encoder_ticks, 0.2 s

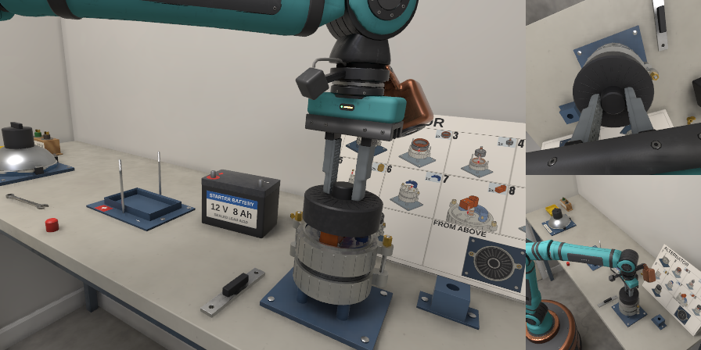R joints 35 6 84 0 89 -42, 597 -381 183, 0 0 -100, -11 99 0, 30. Base. Camera 214 -583 318, 71 65 -29, 69 -72 5
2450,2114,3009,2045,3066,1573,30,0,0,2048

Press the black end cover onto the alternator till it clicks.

2450,2113,3010,2045,3066,1574,21,0,0,2048
